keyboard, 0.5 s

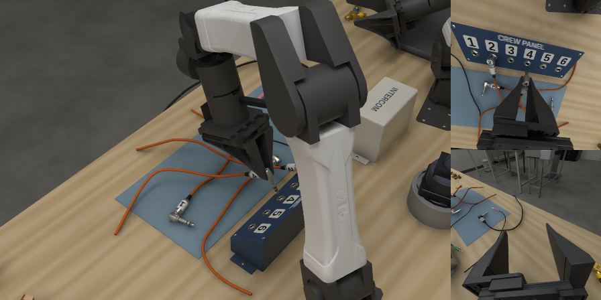R 261 605 1051, -93 36 -2, -7 -13 99, 75. L 47 627 601, 23 95 -20, -65 0 -76, 13. Camera 724, -2 69 72, 100 3 0

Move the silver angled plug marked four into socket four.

L> d4 f8 s4 x10
